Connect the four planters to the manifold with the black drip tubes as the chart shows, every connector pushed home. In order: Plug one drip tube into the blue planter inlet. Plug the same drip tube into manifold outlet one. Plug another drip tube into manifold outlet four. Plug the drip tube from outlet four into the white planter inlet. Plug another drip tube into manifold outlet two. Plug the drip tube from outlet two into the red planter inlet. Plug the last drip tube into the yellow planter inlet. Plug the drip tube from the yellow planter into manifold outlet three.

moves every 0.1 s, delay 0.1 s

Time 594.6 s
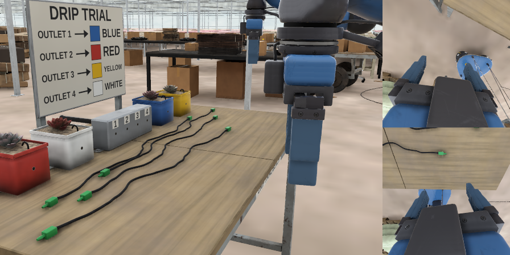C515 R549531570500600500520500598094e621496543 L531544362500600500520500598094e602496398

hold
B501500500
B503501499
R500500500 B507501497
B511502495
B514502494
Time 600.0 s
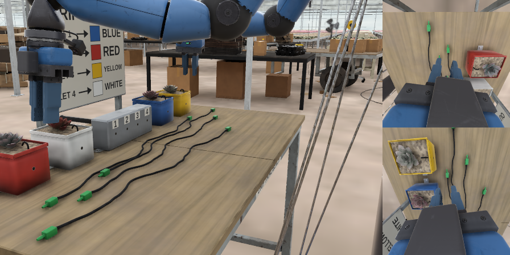C515 R498546609500599514595505470024e566498560 L431546427495599488415502552025e513497436

R500500500500501500500 L499502506500489501500
L500500503500495501500
hold
hold
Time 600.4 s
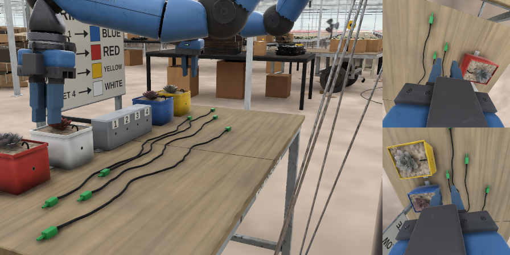C515 R498547609500599515593505465024e565498560 L430547430495599487406500535025e513497438

L500500499500500500500
R500500500
R500504500e500504500 L500504500e500504500
R500510500e500511500 L500510500e500511500
R500517500e500518500 L500517500e500518500
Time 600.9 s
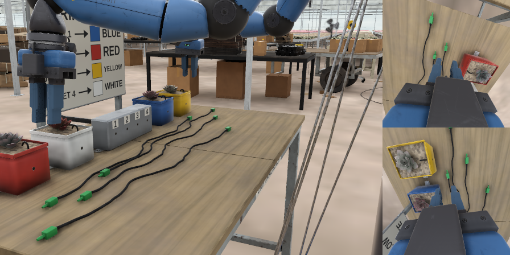C515 R497548610500599515594505465024e565499560 L430548430495599487406500534025e513497438

R500523500e501521500 L500523500e500521500
R500526500e501521500 L500526500e500521500
R500524500e501521500 L500524500e500520500
R500520500e500521500 L501520500e500520500
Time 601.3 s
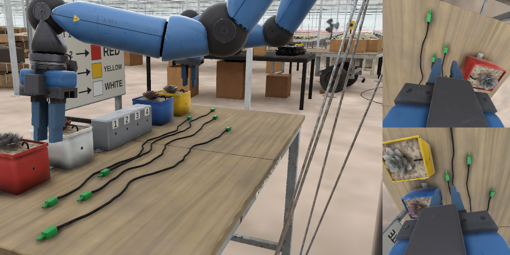C515 R497558610500599515594505465024e565507560 L430558430495599487406500534025e513506438

R500520500e501521500 L501520500e500520500
R500519500e500520500 L500519500e500520500
R500520500e501520500 L500520500e500520500
R500519500e501520500 L500519500e500520500
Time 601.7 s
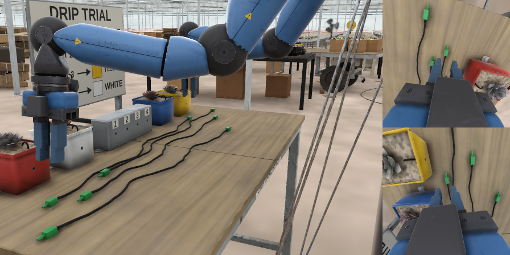C515 R498567610500599515594505465024e565517560 L430568430495599487406500534025e513515438

R500518500e501520500 L501519500e500520500
R500515500e500520500 L500515500e500520500
R500508500e500515500 L500508500e499515500
hold
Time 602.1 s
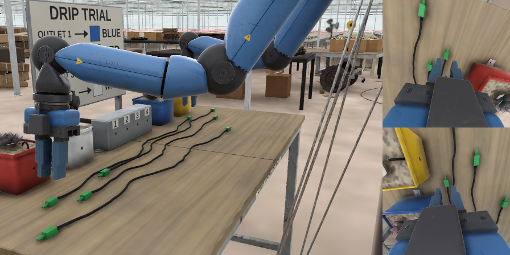C515 R497576610500599515594505465024e565525560 L430576430495599487406500534025e513524438

hold
hold
hold
hold
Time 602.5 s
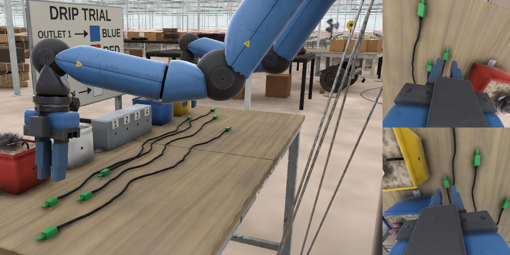C515 R497576610500599515594505465024e565527560 L430576430495599487406500534025e513526438

R500509499500500500496 L501509500
R500517499 L501518500
R499523499 L501524500
R499524500 L501525500
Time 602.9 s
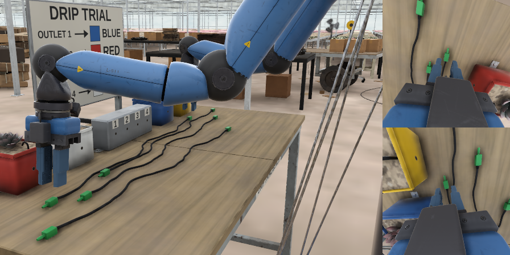C515 R497580609500599515594505465024e565527559 L431580430495599487406500534025e513526438

R499518500500500501500 L501519500
R500510500 L500510500
L500504500
hold
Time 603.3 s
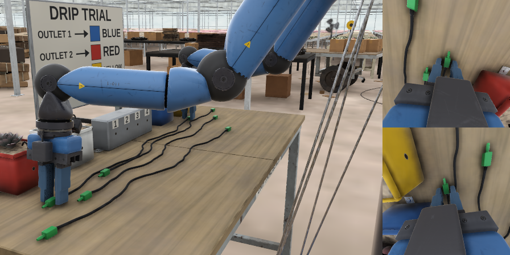C515 R497587609500599515594505465020e565527559 L431588430495599487406500534025e513526438

hold
R500502500500500500480 L500500501500500500475
hold
hold
hold
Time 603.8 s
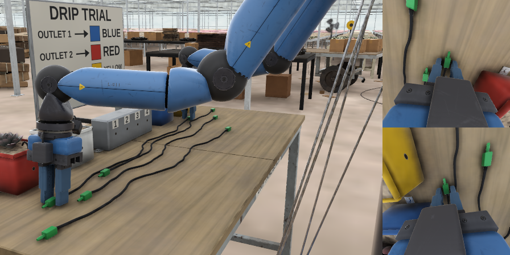C515 R497587609500599515593506465020e565527559 L431589430495599487406500534024e513526438

hold
hold
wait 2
R502497500 L500495500
R504491498 L500488500
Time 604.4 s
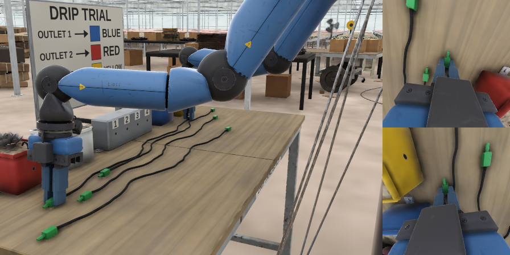C515 R497587609500599515593505465012e565527559 L431589430495599487406500534012e513526438

R508481496500498500500 L501479503500502500500
R511473494500495499500 L503472508500506500500
R510472493500489499500 L508471520500513500500
R508476492500482499500 L513475532500520500500
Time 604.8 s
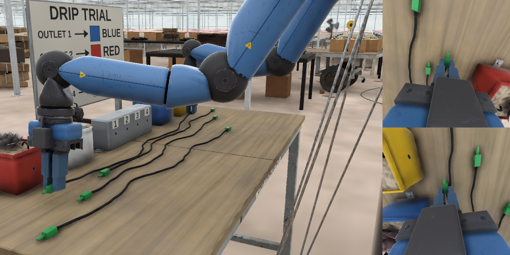C515 R500580608499599515595506469012e569529558 L431580432494599487408500539012e514527438

R504485493500476499500 L516484540500525500500
R501494494501474499500 L517493545500528500500
R499498494501473499500 L517499546500529500500
R498499494501473499500 L517500546500529500500
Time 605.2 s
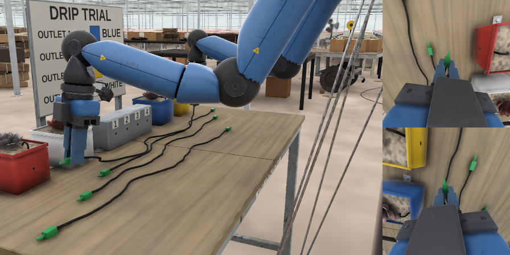C515 R502573605495599515600505502012e572531555 L438573449490599490427499569012e521530443

R498500494500473499500 L517500546500529500500
R498501494500473499500 L517501546500530500500
R495502496501473500500 L514502547500529500500
R492503496501473500500 L512504549500529500500
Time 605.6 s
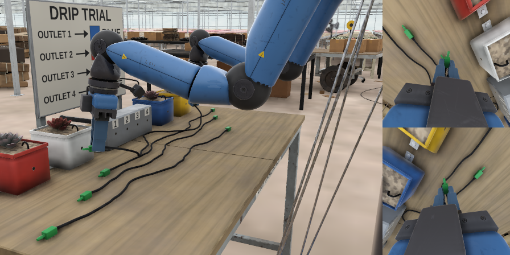C515 R501573602491599513590503543012e574532554 L445573469486599495466500594012e528532448

R490503497501473499500 L510506550500529500500
R488504498501473499500 L508506550501529500500
R489504498500474499500 L508505548501528500500
R491504498500476499500 L508505545501525500500
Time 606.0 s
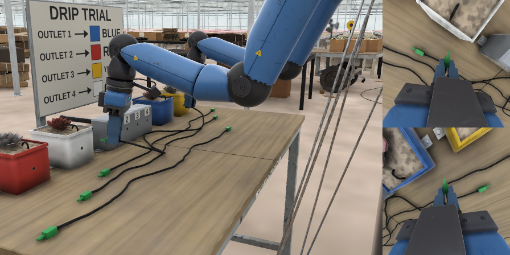C515 R497574601487599510565501576012e572531555 L450575491485599501510500600012e528532454

R493502499501482500500 L506504533500519500500
R495501499501489500500 L503501521500512500500
R498500499500495500500 L502500509501506500500
L501500502
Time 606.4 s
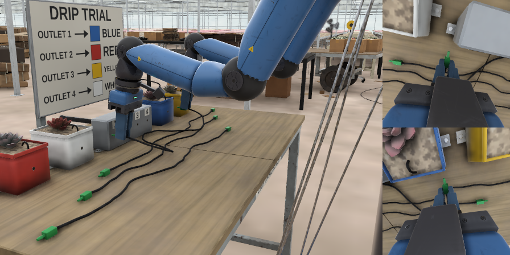C515 R493576600486599506542500591012e570530556 L452577507486599505539501592012e527530460

hold
hold
R497501497 L501501504
R494503493 L501502509
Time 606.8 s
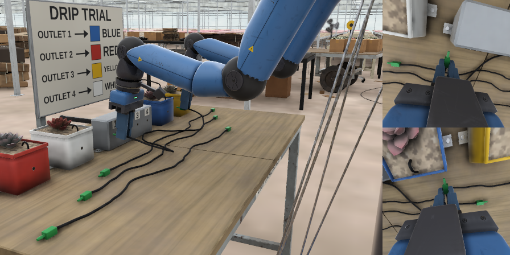C515 R493576600486599506541500591012e570530556 L452577507486599507540500591012e527530460

R490504487 L502504516
R486504483 L503505520
R488503487 L502504517499499500500
R491502492500499500500 L500502511
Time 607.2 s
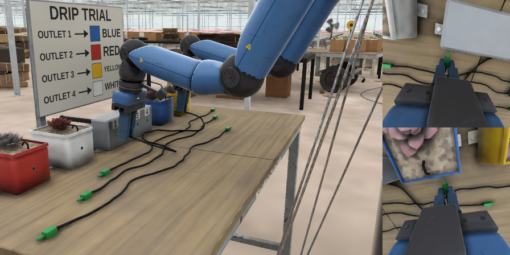C515 R489577595486599506541500591012e568530555 L453579513486599506540500592012e526528463

R493501498 L497500506
R493500501 L495500504
R494499502 L494499502
R495500502 L495499502
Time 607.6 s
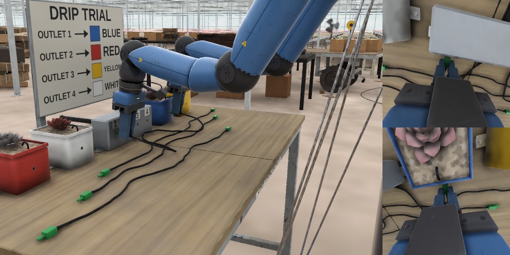C515 R485578593486599506540500592012e565528555 L452579517486599505539501592012e524527466

hold
L497500500
L497500500
hold
R498500502
R497500502 L496500500
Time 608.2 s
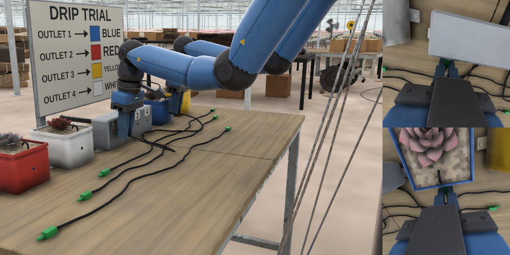C515 R485578593486599505540500592012e564528555 L452579518486599505540500592012e523526466

R495500503 L494500501
R492500505 L491500503
R489500506 L488500504
R488500506 L487500504
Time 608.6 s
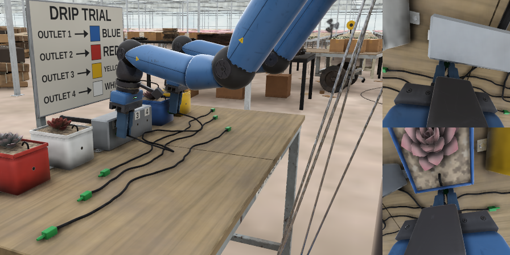C515 R483578594487599505540501592012e563527556 L450579518487599505540501592012e522525467

R486501507 L486500505
R486501507 L485501506501500502500
hold
R493501504 L493500503
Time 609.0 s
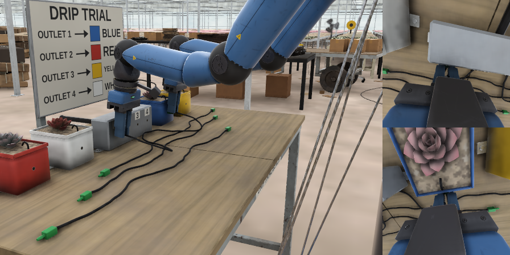C515 R482578594488599505540500592012e560525557 L449579519488599505540501592012e519523468

R497501502501501502500 L496500501501500501500
R500500501501501501500 L499500500
R501500500 L501500499500499500500
R501500500 L501500499
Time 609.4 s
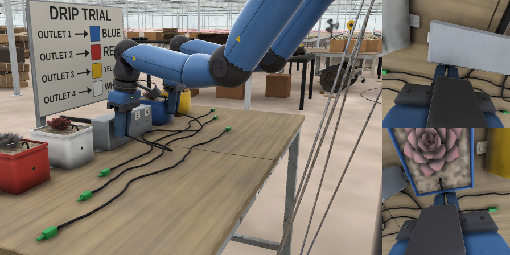C515 R482578594488599505540500592012e561526557 L449579519488599505540500592012e520524468

R501500500500500500500
hold
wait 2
R501500500500500500513 L501500499500500500513
hold
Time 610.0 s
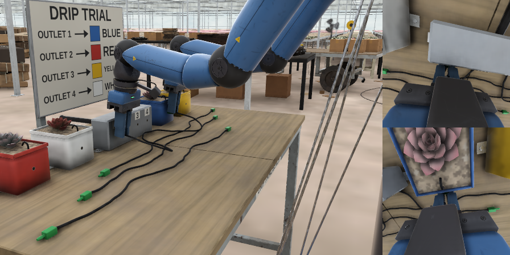C515 R482578594487599505540500592012e562526556 L449579519488599505540500592012e521524467

hold
hold
hold
hold
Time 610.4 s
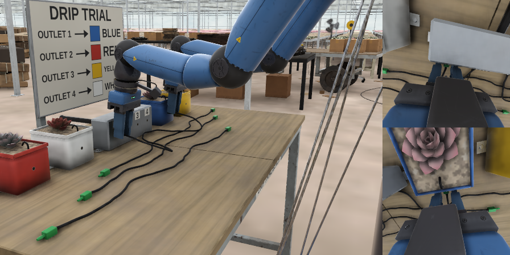C515 R483578594487599505540500592025e562526556 L450579518488599505540500592025e521524467

R501499499 L501499500
R504494498 L504494498
R508488497 L508487496
R513479496500501500500 L513478493500499500500
R518474498500504500500 L515474489500496500500
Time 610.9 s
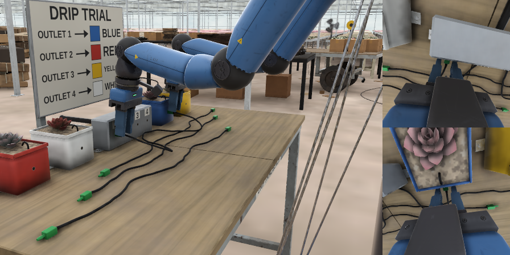C515 R484576593487599505540500592025e564527556 L451576517488599505540500592025e522525466

R520480507500510500500 L510480484500489500500
R519489518500517500500 L503489479499481500500
R519496528500523499500 L498497475499476500500
R520499534500526499500 L495500473500473500500
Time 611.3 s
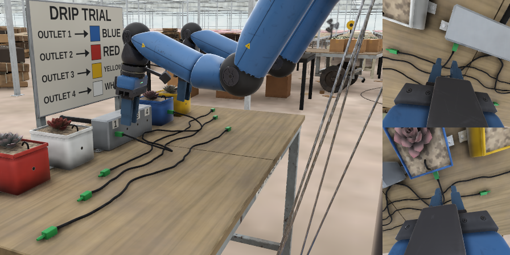C515 R493567597488599507554500584025e568529556 L456568510486599503524500597025e526528463

R520500536500528500500 L494500471500471500500
R521500536500528500500 L494499471500471500500
R522500536500528500500 L495500471500471500500
R521502536501528500500 L496502471500471500500
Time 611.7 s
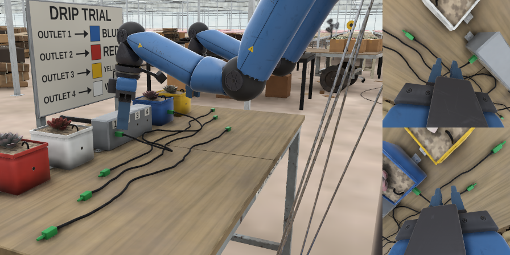C515 R502567612492599511583500555025e569529561 L453568498486599497481500598025e527530459

R520505535501528500500 L496504471499471500500
R520509535500528500500 L495507471499471500500
R520511536500528500500 L495510472500472500500
R520512535500528500500 L496511472500472500500
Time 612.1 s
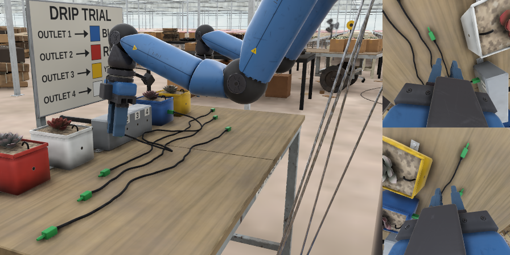C515 R511569628498599513599500514025e570527567 L451570485489599491440500580025e527531455

R519512533500526500500 L496511473500472500500
R518510531501524500500 L496510475500474501500
R513507522501518500500 L498507481499481501500
R508504513501511500500 L499504488499489500500
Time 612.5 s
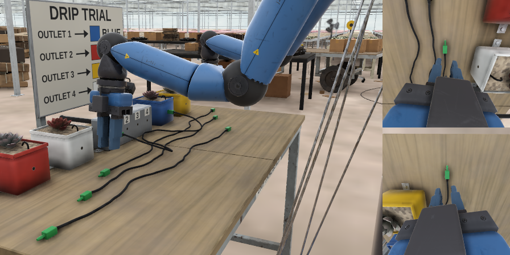C515 R519575643503599513596500474025e570523575 L449575473493599488412500548025e526531451

R504501506500505500500 L499502495500495500500
R502501502
R500500500
hold
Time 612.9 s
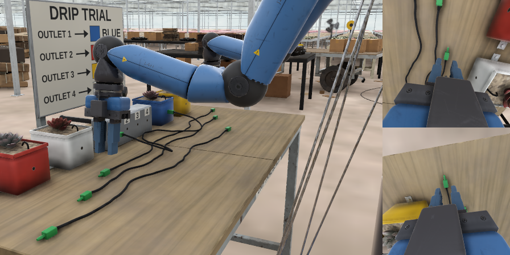C515 R522576647505599513593500464025e570521578 L449576470495599487407500538025e526531450

hold
hold
R500508500501501500500 L500508500
R499517500501502499500 L500517500
R499524499 L501524500
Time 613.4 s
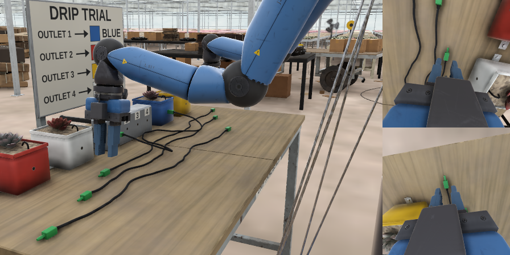C515 R521579647505599513593500463025e570521578 L449579470495599487408500538025e526531450

R500525500 L500525500
R500519500 L500519500501501500500
R500510500 L500510500
L501504500500500500500
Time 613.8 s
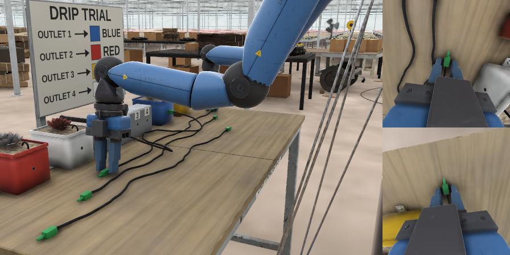C515 R521588647506599513593499462025e569521578 L449588470495599487408500539025e527532450

hold
hold
R500500500500500500475 L499499500500500500475
hold
L500500500
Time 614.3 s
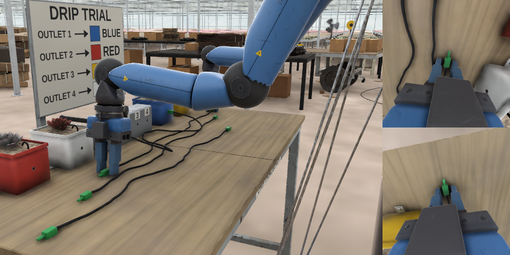C515 R521588647506599513593500462025e569521578 L449588470495599487408500539025e527532450

hold
hold
hold
hold
hold
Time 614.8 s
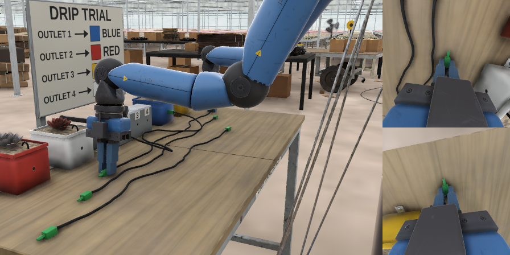C515 R521588647506599513593500462012e569521578 L449588470495599487408500539012e527532450

R500495500 L500495499
R500489499 L500489499
R499480496500498500500 L500480500500502500500
R497472490500495500500 L500472500500505500500
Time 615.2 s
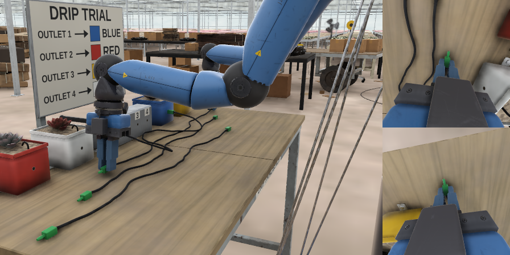C515 R521585646506599514593500463012e569521578 L449585470495599487408500539012e527532450

R491471477500488500500 L499471499500512500500
R484475465500481500500 L498475499500519500500
R480484455500476500500 L497484499500524500500
R478493449500473500500 L497492499500527500500
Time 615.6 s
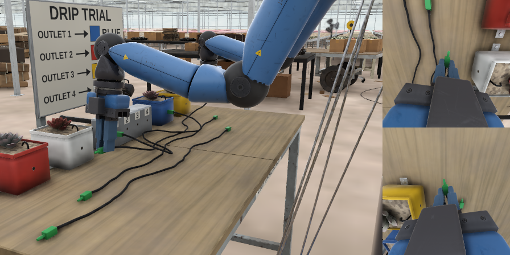C515 R516573635502599515599501484012e570525571 L448573470492599489419500559012e526532450

R477499446500472500500 L497497499500529500500
R477500446499472500500 L497499500500529501500
R477501448499472500500 L496500500500528501500
R476501448500472500500 L495501500500528500500
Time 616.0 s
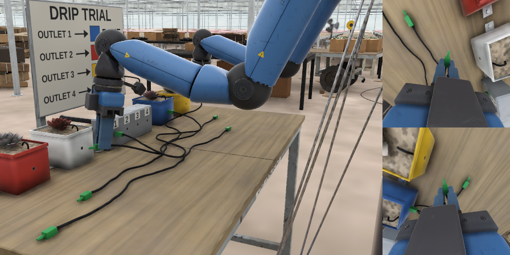C515 R506572611496599515596500526012e572530559 L446572470487599494452499588012e528532449

R473503449500473500500 L494503501500529500500
R470505450500473500500 L491504503500529501500
R469505451500472500500 L489505504500528501500
R468505451500472500500 L488505504500528500500
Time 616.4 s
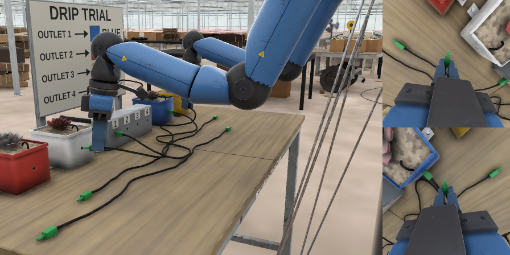C515 R493574589490599513577499564012e572532551 L443574471485599500494499600012e527532448

R469506453500473501500 L489505503500527500500
R472506457500476501500 L490504503500525501500
R479503468499482500500 L492503503500519501500
R488501481499489500500 L495501502500512501500
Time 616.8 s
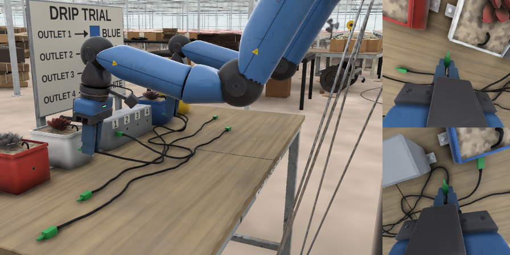C515 R480577569486599509546499589012e566530546 L438576472485599505533500594012e523531448

R495501491500495501500 L499501501500506500500
hold
L500499500
R500499501
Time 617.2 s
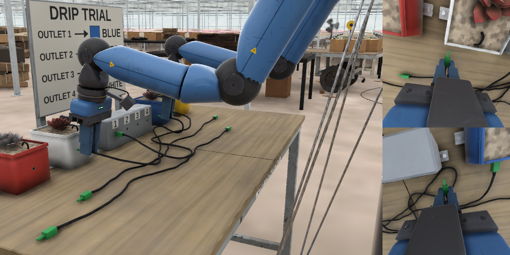C515 R478577565485599507540499592012e565530544 L437576473486599507540500591012e522530448

hold
hold
hold
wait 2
R497501496 L501501504
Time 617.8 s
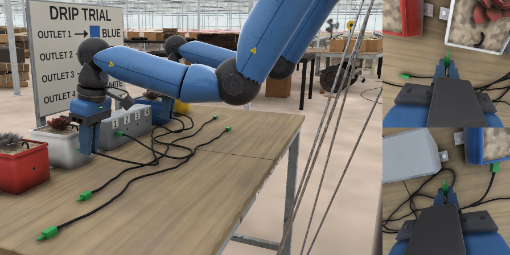C515 R478577566485599507540499592012e565530545 L437576473486599507540500592012e522530448

R494502492 L502502510
R489503487499499500500 L503504516499500500500
R486504483 L504505520
R488503486 L502504517
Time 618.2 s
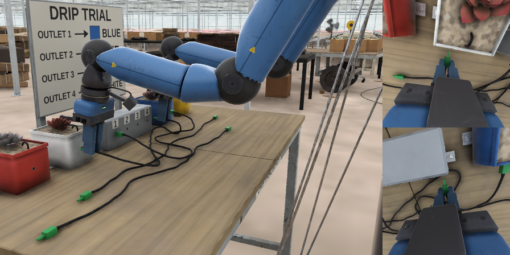C515 R475578561485599507540500592012e562529544 L438578478486599506540500592012e522530449

R492501492 L500502511
R494501498 L497501506
R493500501 L494500505
R493500503 L494499503
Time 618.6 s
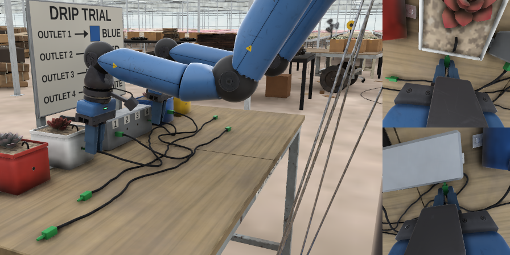C515 R471579558485599506540500592012e559527543 L438579482486599506540500592012e521529452

R495500503 L496499502
L497500501
hold
hold
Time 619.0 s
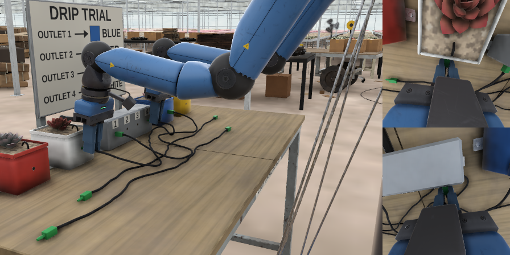C515 R469579559485599506539500592012e557526543 L437579483486599506540500592012e519528452

R497499502 L497500501
R495499502 L495500501
R492500504 L492500503
R488500505 L489500504
R487500506 L488500505
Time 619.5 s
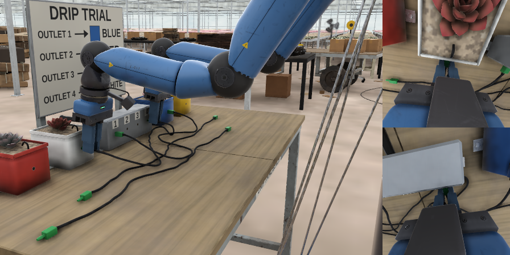C515 R469579559486599506539500592012e555525544 L436579484487599506540500591012e518527453

R486500506 L486500506
R485500506 L486500506
L488500504
R492500503500500502500 L493500502
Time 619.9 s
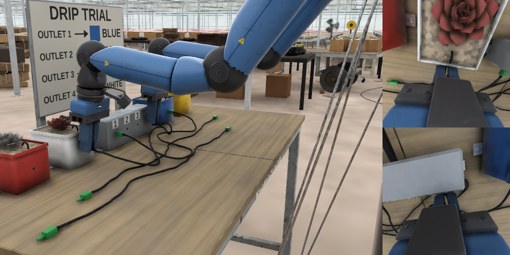C515 R467579560487599506540500592012e552522544 L434579484488599505540500592012e515525454

R496500502 L497500501
R499500501500500501500 L499500500500500501500
R501500500 L501500499
R501500500 L501500499
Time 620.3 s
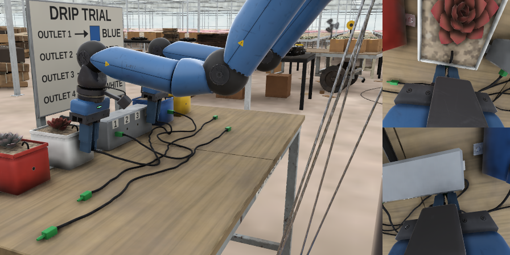C515 R467579560487599505540500592012e554524544 L434579484487599505540500591012e516526454

hold
hold
hold
R501500500500500499513 L501499499500500499513
hold
